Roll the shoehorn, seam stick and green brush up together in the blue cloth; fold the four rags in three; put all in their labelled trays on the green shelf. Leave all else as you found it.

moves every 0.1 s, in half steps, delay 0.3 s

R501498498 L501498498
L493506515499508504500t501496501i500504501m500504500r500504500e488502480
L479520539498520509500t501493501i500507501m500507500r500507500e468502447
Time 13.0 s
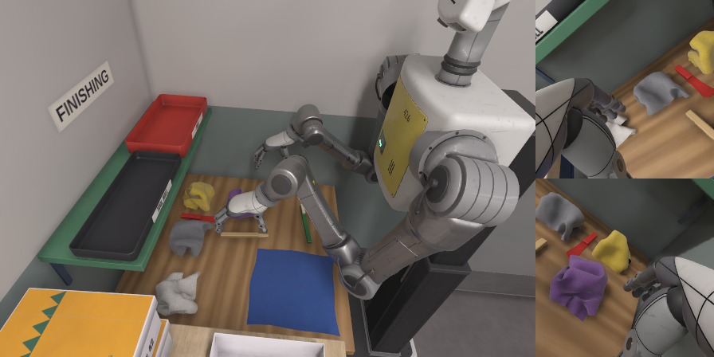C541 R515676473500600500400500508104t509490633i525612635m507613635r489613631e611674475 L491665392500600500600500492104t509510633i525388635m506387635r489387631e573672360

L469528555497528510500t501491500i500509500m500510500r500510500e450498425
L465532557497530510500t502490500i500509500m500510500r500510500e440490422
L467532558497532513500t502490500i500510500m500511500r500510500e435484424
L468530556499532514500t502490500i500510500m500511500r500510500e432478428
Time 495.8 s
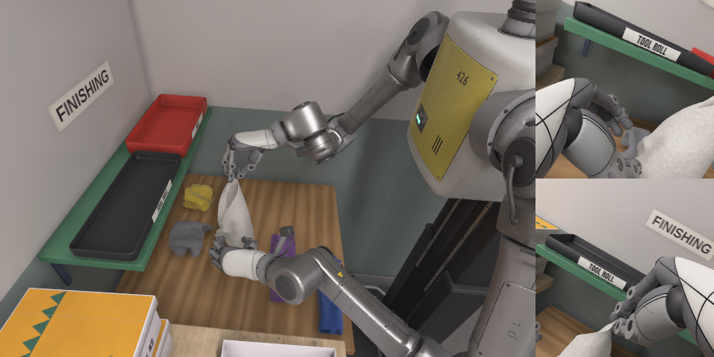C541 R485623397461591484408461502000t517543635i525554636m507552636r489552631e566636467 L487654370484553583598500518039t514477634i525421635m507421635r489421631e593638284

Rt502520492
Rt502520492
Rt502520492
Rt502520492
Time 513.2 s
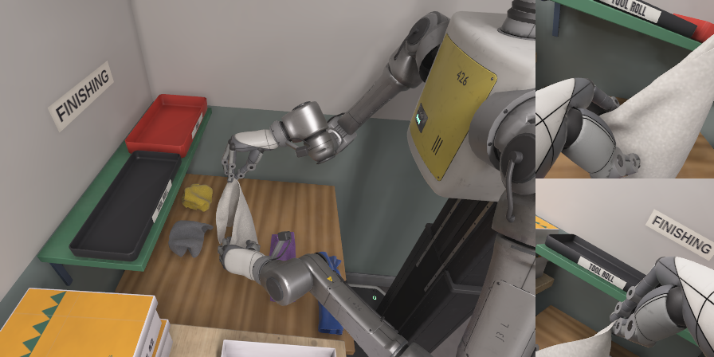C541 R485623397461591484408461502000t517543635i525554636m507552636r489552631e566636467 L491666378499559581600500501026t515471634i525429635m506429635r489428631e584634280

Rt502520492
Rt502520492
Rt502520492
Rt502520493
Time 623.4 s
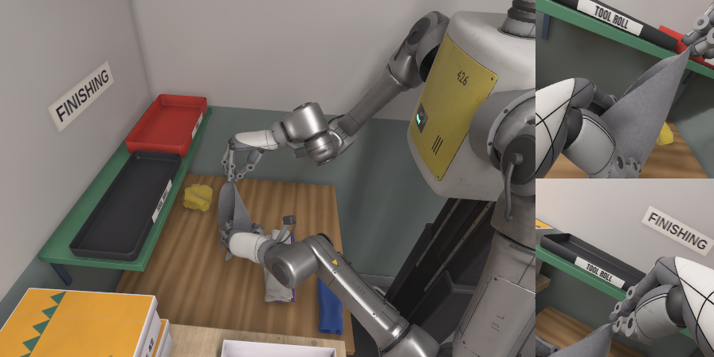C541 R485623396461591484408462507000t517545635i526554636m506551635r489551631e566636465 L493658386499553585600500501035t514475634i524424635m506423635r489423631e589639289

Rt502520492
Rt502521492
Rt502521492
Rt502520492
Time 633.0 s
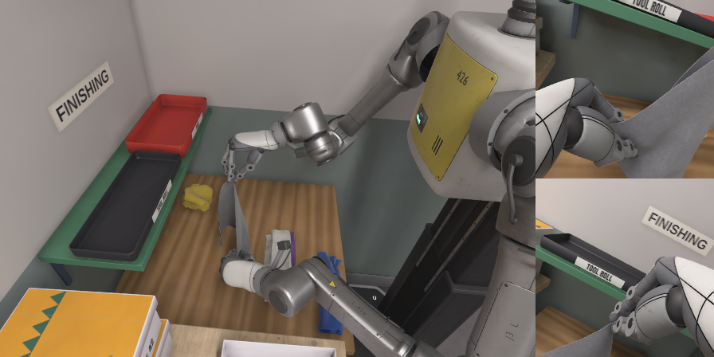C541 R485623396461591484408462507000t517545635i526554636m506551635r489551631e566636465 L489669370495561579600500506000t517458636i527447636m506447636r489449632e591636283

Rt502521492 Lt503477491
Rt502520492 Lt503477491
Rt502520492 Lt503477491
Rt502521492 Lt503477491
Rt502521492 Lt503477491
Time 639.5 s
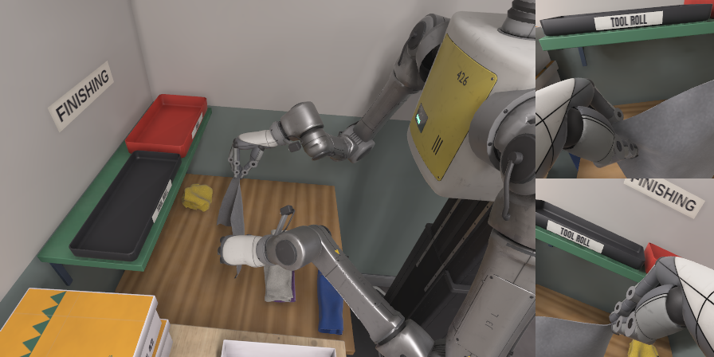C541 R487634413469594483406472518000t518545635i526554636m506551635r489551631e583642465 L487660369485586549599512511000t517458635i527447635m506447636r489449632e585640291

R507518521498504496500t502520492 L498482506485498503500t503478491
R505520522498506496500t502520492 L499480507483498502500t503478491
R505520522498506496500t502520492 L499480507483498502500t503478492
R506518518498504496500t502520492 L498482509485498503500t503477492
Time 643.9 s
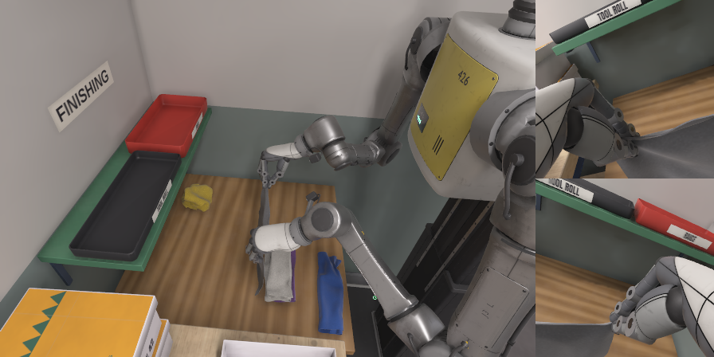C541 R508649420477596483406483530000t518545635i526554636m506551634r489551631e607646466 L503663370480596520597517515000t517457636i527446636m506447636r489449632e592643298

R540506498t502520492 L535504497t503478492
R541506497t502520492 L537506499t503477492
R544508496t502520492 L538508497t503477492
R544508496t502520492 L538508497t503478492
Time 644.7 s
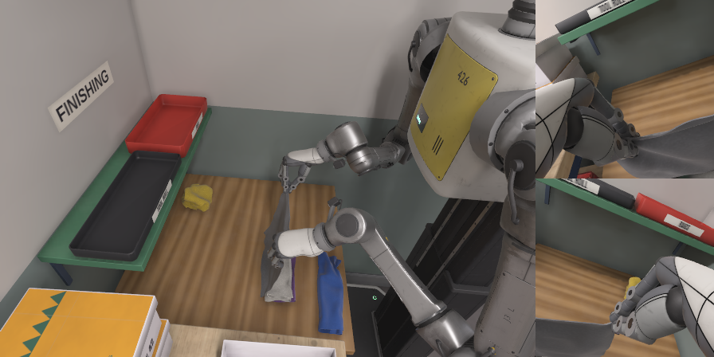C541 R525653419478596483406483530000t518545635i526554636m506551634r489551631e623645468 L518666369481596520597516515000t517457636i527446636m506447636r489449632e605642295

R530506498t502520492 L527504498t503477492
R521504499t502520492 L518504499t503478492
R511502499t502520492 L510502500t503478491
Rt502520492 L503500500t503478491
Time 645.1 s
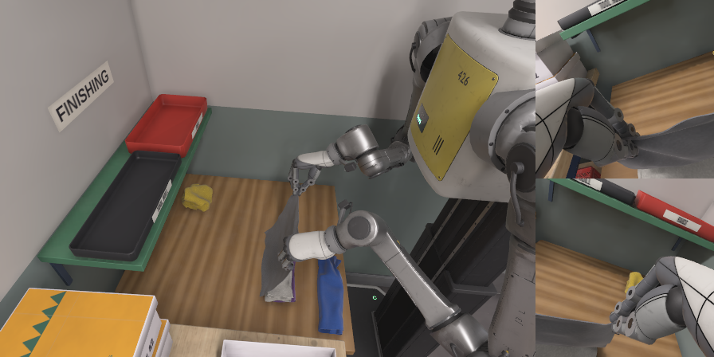C541 R531654419478596483406483530000t518545635i526554636m506551634r489551631e632643468 L524668368481596520597516515000t517457636i527447636m506447636r489449632e611641293

Rt502520492 Lt503478491
Rt502520492 Lt503478492
Rt502520492 Lt503477492
Rt502520492 Lt503477492
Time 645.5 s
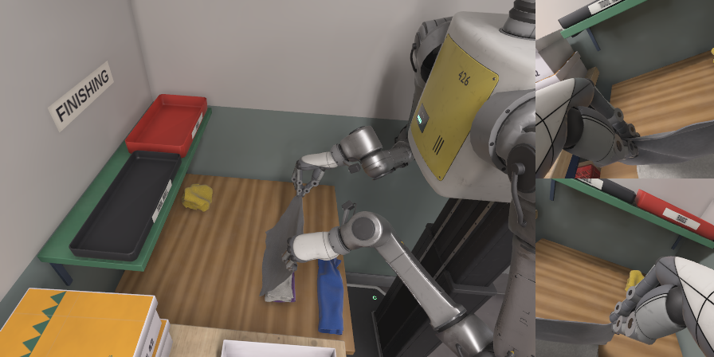C541 R534655418478596483406484530000t518545635i526554636m506551634r489551631e635642468 L526669368481596520597516515000t517458635i527447635m506447636r489449632e613641293

Rt502520492 Lt503478492
R503496500t502520492 L503496500t503478491
R504490498t502520492 L504490498t503478491
R507486498t502520492 L505484497t503478492
R508484496t502520492e494500501 L505484497t503477492
R508488496t502520492e494500501 L504488498t503477492
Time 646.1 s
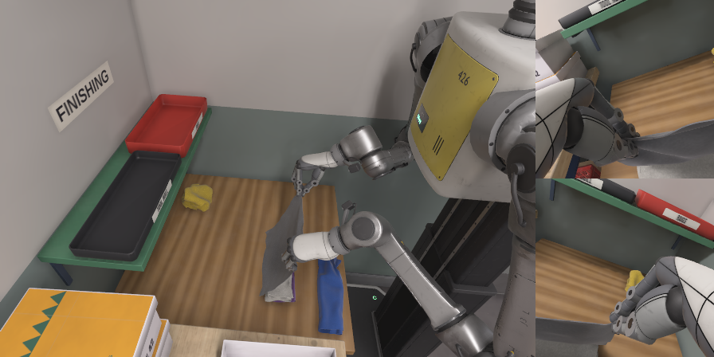C541 R534655418478596483406484530000t518545635i526554636m506551634r489551631e635642468 L526668368481596520597516515000t517457635i527447636m506447636r489449632e613641293

R504490498t502520492 L503490500t503478492
R503494500t502520492 Lt503478491
Rt502520492 L501496498t503478491
Rt502520492 Lt503478491
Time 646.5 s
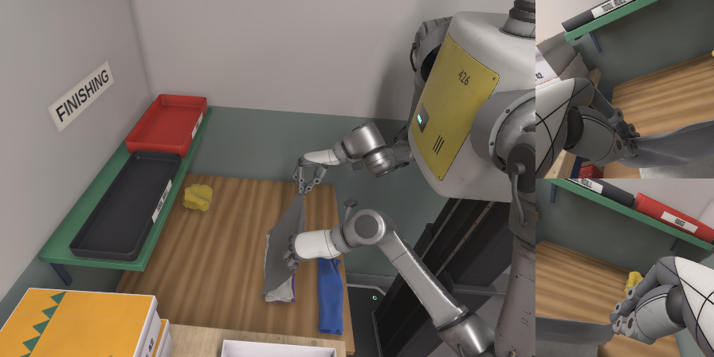C541 R535652418478596483406483530000t518545635i526554636m506551634r489551631e634642468 L527666367481596520597516515000t517457636i527446636m506447636r489449632e613641293

Rt502520492 Lt503478492
Rt502520492 Lt503477492
Rt502520492 Lt503477492
Rt502520492 Lt503477492
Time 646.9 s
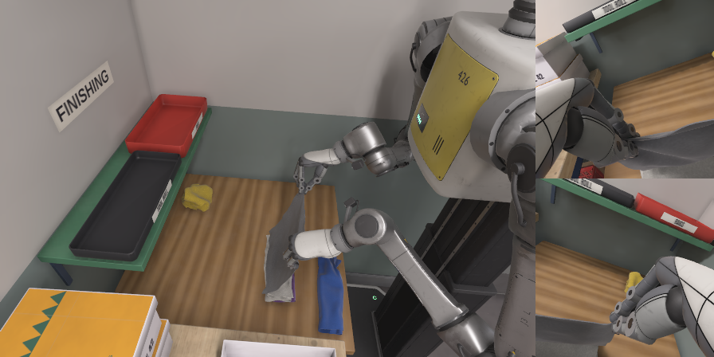C541 R535652418478596483406484530000t518545635i526554636m506551634r489551631e634642468 L527665367481596520597516515000t517457636i527447636m506447636r489449632e613641293

Rt502520492 Lt503478491
R506502499t502520492 L504502501t503478491
R511510499501502498500t502520492 L510510500t503478491
R520518498501506498500t502520492 L514516498499502502500t503478492
R521522496501506498500t502520492 L517522498t503477492
R518524496503506500500t502520492 L517524498t503477492
R513526500503506500500t502520492 L513526500500502500500t503478492e507494491
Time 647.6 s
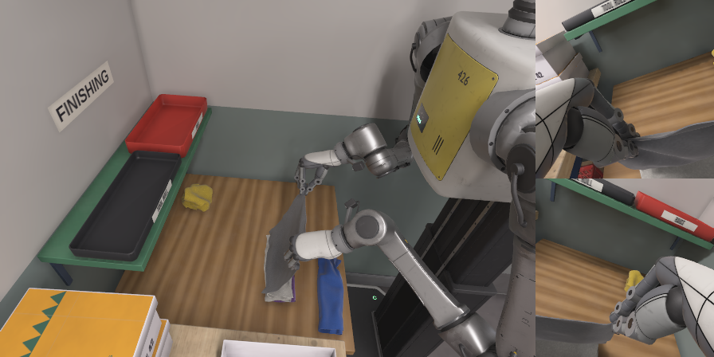C541 R536653418478596484406484531000t518545635i526554636m506551634r489551631e635642468 L528666367481596520598516515000t517458635i527447635m506447636r489449632e614640292

R507526501501506498500t502520492 L511526499t503478491e504494488
R503530500501502496500t502520492 L511530499500502497500t503478491
R500534500499500494500t502520492 L513534500499502494500t503478492
R502534501499500494500t502520492 L510538500501502493500t503478492
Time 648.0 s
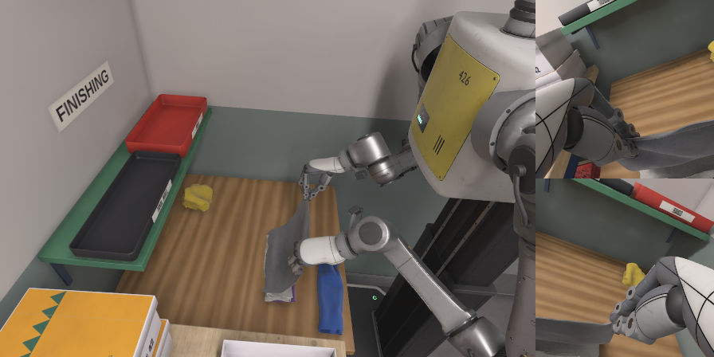C541 R539658417478597486408484535000t518545635i526554636m506550634r489551631e640641466 L530671367480596520598517514000t517457636i527446636m506447636r489449632e617639291

R502532501499500494500t502519492 L510536500501500493500t503477492
R502528501499498494500t502519492e493500509 L508532499499500494500t503478492
R497524500501498493500t502519493e487502510 L506524499499502494500t503478492
R492516501499500492500t502519493 L497516500499502492500t503478492
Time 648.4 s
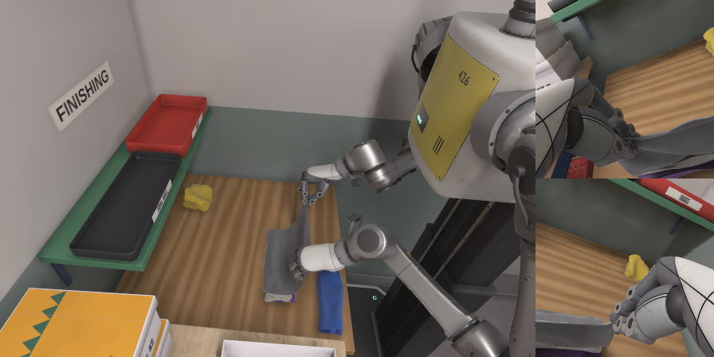C541 R540666417482597486407488536000t518546635i526554636m506550634r489551631e641641466 L533679367485597520598513513000t517457635i527447636m506447636r489449632e618639290

R482508501499500492500t502519493 L489508501500502490500t503478492
R470504502499498492500t502519492 L483506502500502490500t503478492
R462504503500498490500t502519492 L479504501499502492500t503478492
R459504503500498490500t502519492 L476502501497502490500t503478491e460506502
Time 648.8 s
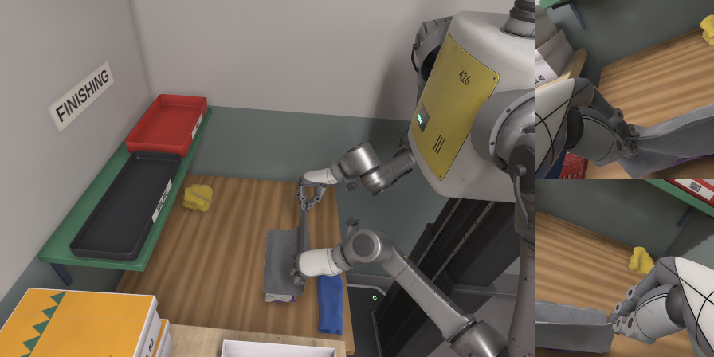C541 R539670417487598485407493535000t518546635i526554636m506551634r489551631e639641466 L533684367490597520599508512000t517457636i527446636m506447636r489449632e617639290

R458506505499498492500t502519493 L476504501497502490500t503478491e459506501
R458508505499498492500t502519493 L475504503499502492500t503478492e462506503
R458512505501500493500t502519493 L475506503499500494500t503478492e468506505
R456512504499500494500t502519493 L475506503499500494500t503478492
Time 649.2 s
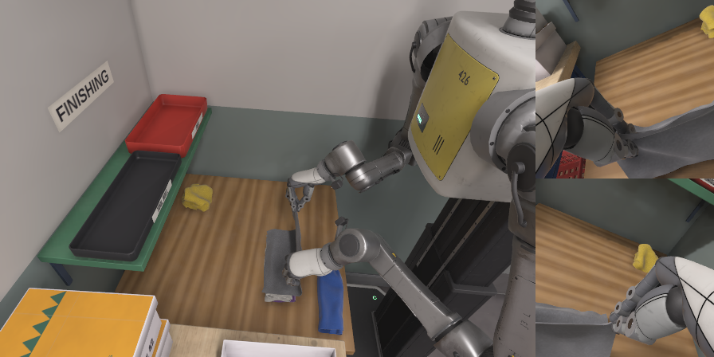C541 R532671418493599485406499534000t518546635i526554636m506551634r489551631e629644465 L529685367496598519599502510000t517457636i527446636m506447636r489449632e611640290

R456514504499500494500t502519493 L473506502499502494500t503478492
R456516504499498494500t502519493e450502502 L473508502499502494500t503478492
R459518503t502519492e453500504 L473508502499500494500t503478492
R462518506500500497500t502519492 L475510503t503478492
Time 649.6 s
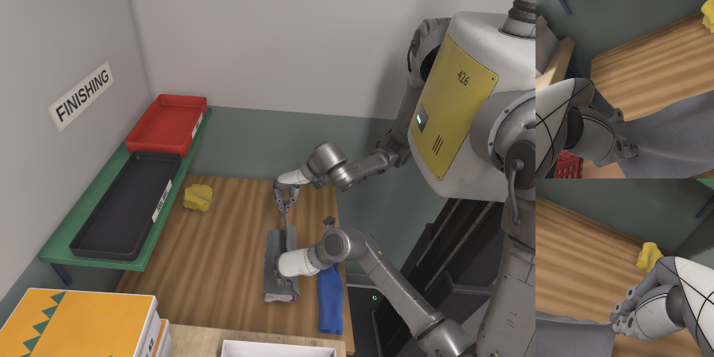C541 R523674418499599485406504533000t518546635i526554636m506551635r489551631e619646464 L524687368501598519599497510000t517457635i527447636m506447636r489449632e603641291

R465518506t502519493 L476510504t503478492
R466520504t502519493 L478512503t503478492
R470520502t502519493 L477512500t503478492
R476516501t502519492 L483510499t503478492
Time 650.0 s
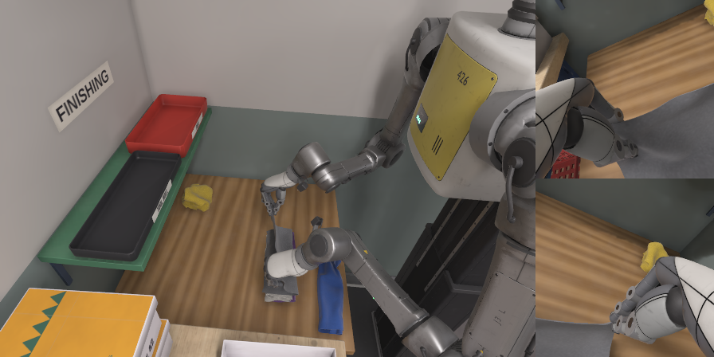C541 R513679419503599484406508533000t518546635i526554636m506551635r489551631e610646464 L517689368505598519599493509000t517457635i527446636m506447636r489449632e597642293

R486510502t502519492 L489506501t503478492
R494504501t502519493 Lt503478492
Rt502519493 Lt503478492
Rt502519493 Lt503478492
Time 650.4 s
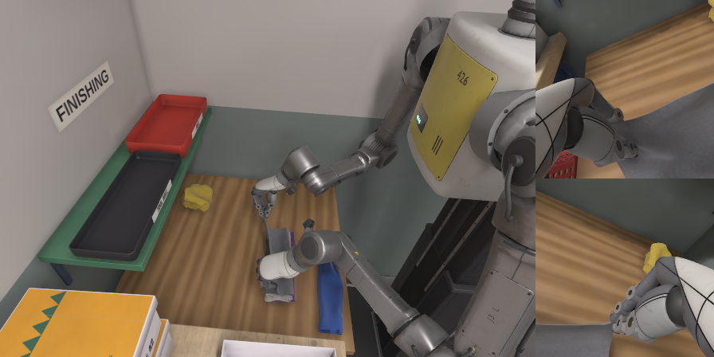C541 R507682420503599484406508533000t518546635i526554636m506551635r489551631e604646463 L513692368505598518599493509000t517457635i527446636m506447636r489449632e594642294

Rt502519492 Lt503478492
Rt502519492 Lt503478492
Rt502519493 Lt503478492
R502500501t502519493 L497500500t503478492
R499508502499498502500t502519493 L486504502t503478492
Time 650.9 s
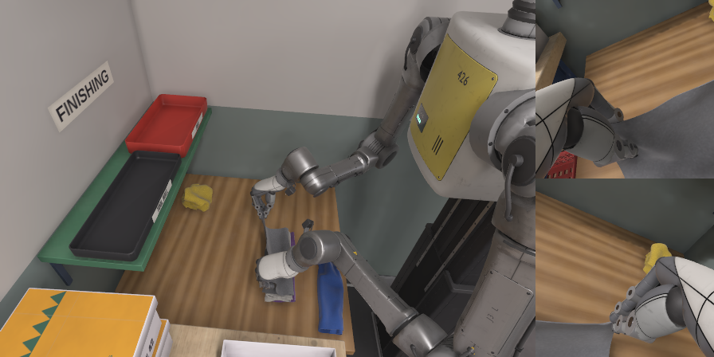C541 R506683420503599484406508533000t518546635i526554636m506551635r489551631e604646463 L512692368505598519599493509000t517457635i527446636m506447636r489449632e593642294

R496514502t502519492 L475508503500502500500t503478492
R493516502499498502500t502519492 L472508503499502502500t503478492
R494512501t502519493 L475506503t503478492e472498503
R497510500499498502500t502519493 L479504501499502502500t503478492
R497508500499496502500t502519493 L484504500t503478492
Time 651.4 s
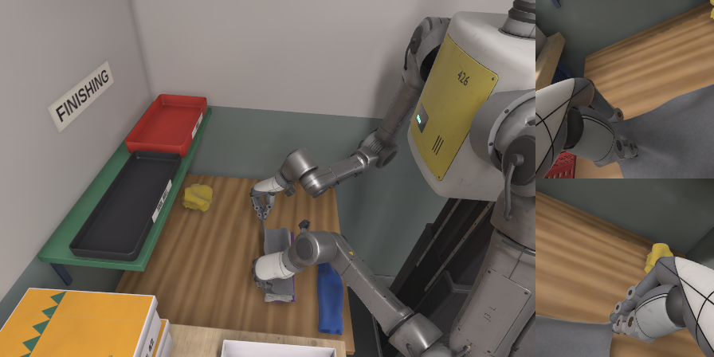C541 R505685420502599484405508532000t518546635i526554636m506551635r489551631e604646464 L509693369505598518599493509000t517457635i527446636m506447636r489449632e591642295

Rt502519492 L492502501t503478492
R500500500t502519492 L496500502t503478492
R502500501t502519493 Lt503478492
Rt502519493 Lt503478492
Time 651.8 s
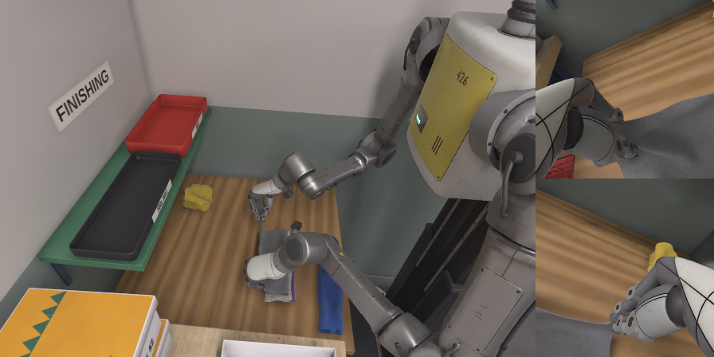C541 R504687420502599483405507530000t518546635i526554636m506551635r489551631e604646464 L505695369505598518600494508000t517457635i527446636m506447636r489449632e586642296

Rt502519493 Lt503478492
Rt502519493 Lt503478492
Rt502519492 Lt503478492
Rt502519492 Lt503478492
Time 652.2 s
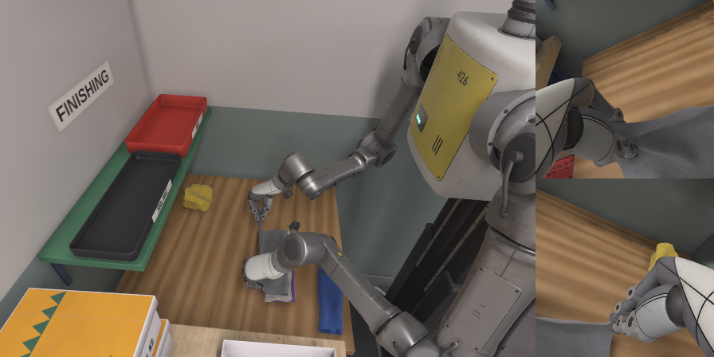C541 R504688420502598483405507530000t518546635i526554636m506551635r489551631e604646465 L504695369505598518600494507000t517457635i527446636m506447636r489449632e586642296

Rt502519493 Lt503478492
R506498499500498503500t502519493 L503500500499500502500t503478492
R517496498500498510500t502519493 L506504499500500510500t503478492
R530496498501498518500t502519492 L511508499501502518500t503478492
R538496497503496522500t502519492e558496513 L517508498500502523500t503478492
R542498498503496522500t502519492e563494511 L521508499501500524500t503478492
R542502498501500524500t502519493e570494502 L520506500501498524500t503478492
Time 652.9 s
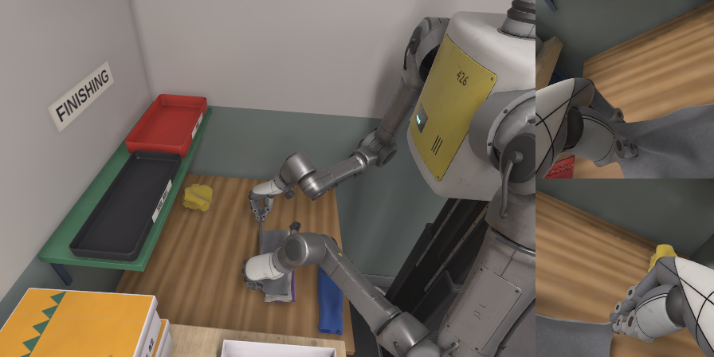C541 R505688420499599483404504529000t518546635i526554636m506551635r489551631e606646465 L504696369502598517600496507000t517457635i527446636m506447636r489449632e587642296

R544506496501504524500t502519492e576494491 L521504499501496524500t503478492
R545508495501504524500t502520492 L525502497504496524500t503478492
R547510496501504524500t502520492 L528504497504496524500t503478492
R547516496500504526500t502520492 L528506497501496524500t503478492
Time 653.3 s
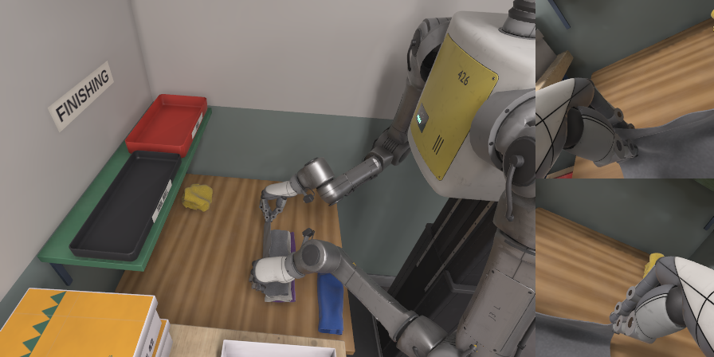C541 R512687420484597485405488527000t518546635i526553636m506551635r489551631e619645467 L507697369486597518599513507000t517457635i527447636m506447636r489449632e597643296

R544520496500504526500t502520492 L527508498501496524500t503478492
R541524497501504524500t502520492e557486479 L526508500503496525500t503478492
R537528496503504522500t502520492 L524510499503496522500t503478492
R531528496500502516500t502520492 L518508499503498515500t503478492
